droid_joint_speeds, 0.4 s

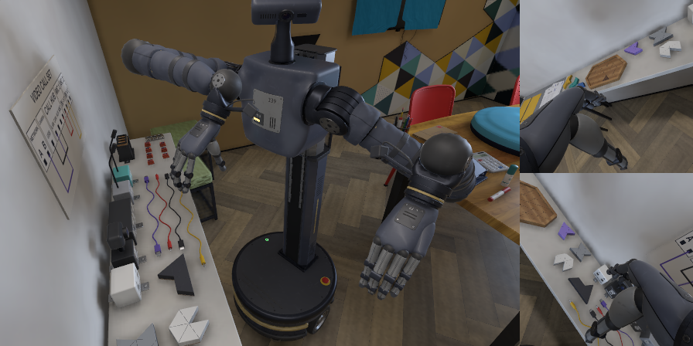R joints 112 5 -91 109 -105 92 -77, 433 85 300, 0 0 -100, 100 0 0, 96, tips 15 -12 123, 21 106 124, 4 106 125, -13 107 122, -28 104 102. L joints -31 59 67 122 78 -93 3, 344 505 258, 0 0 -100, -100 0 0, 96, tips 15 12 123, 21 -106 124, 4 -106 125, -13 -107 122, -28 -104 102. Torso joints 695. Base. Camera 748 594 710, -58 -58 -57, -70 72 -2

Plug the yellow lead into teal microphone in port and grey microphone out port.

[0.00, 0.00, 0.00, 0.00, 0.00, 0.00, 0.00, 0.00, 0.000, 0.000, 0.000, 0.000, 0.000, 0.000, 0.000, 0.000, 0.000, 0.000, 0.000, 0.000, 0.000, 0.000, 0.000, 0.00, 0.00, 0.00, 0.00, 0.00, 0.00, 0.00, 0.00, 0.000, 0.000, 0.000, 0.000, 0.000, 0.000, 0.000, 0.000, 0.000, 0.000, 0.000, 0.000, 0.000, 0.000, 0.000, 0.000, 0.000, 0.000, -0.501]
